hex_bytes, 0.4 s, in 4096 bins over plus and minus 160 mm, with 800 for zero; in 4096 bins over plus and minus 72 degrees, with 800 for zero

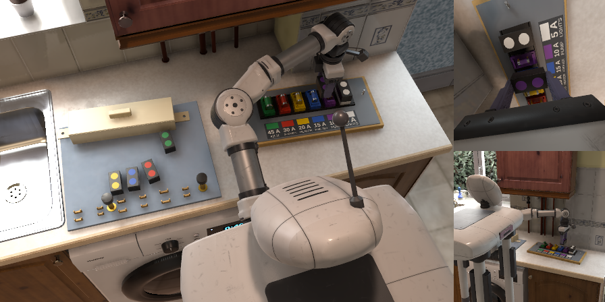R 275 1139 902, 1 100 -1, 14 -1 -99, 62. Base. Camera 1252, -1 86 51, 100 1 0

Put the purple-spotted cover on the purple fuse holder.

9037AF8A88047FC7CD7CB800800800
